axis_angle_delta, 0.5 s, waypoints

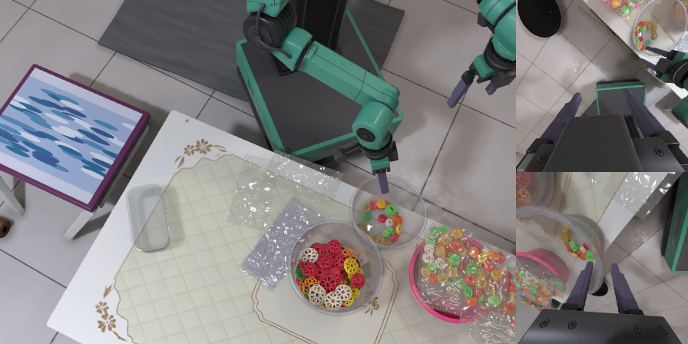R 444 -48 95, 29 20 -94, -93 30 -22, 34. L 389 128 308, 0 0 -100, 0 -100 0, 80. Camera 753 -494 1282, -34 14 -93, 35 94 1

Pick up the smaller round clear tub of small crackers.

right position: 0.3 0.3 -1.1; rotation: -0.51 0.85 0.11 0.2; gripper: 1.9
left position: 0.0 0.0 0.0
